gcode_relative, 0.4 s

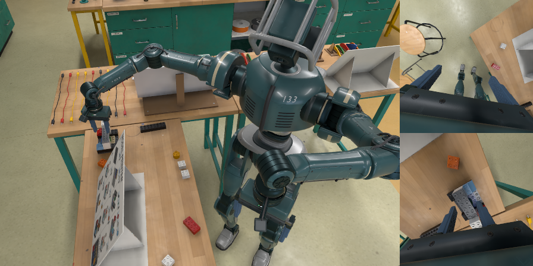R 343 -657 116, 0 0 -100, 49 -87 -1, 46. L 530 160 371, 0 0 -100, 0 -100 0, 110. Base. Camera 935 243 1044, -61 -39 -69, -55 84 1

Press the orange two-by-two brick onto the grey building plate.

T1 G91 G1 X56.6 Y45.8 Z-36.7 A0.0 B0.1 C-16.7 S45.6
